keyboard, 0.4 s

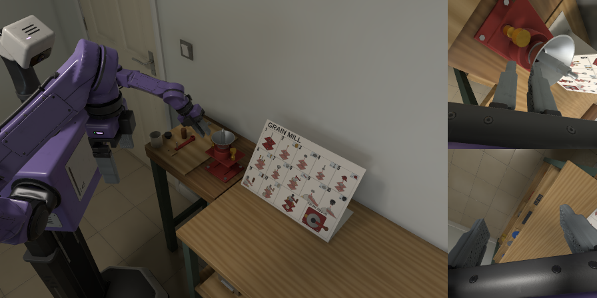R -217 483 525, 0 100 0, 7 0 100, 94. L -82 881 1118, 53 84 -6, 83 -54 -16, 19. Base. Camera 1085, 0 66 75, 100 1 0

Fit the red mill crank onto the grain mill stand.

L> a24 f17 w18 i4 e15 j3
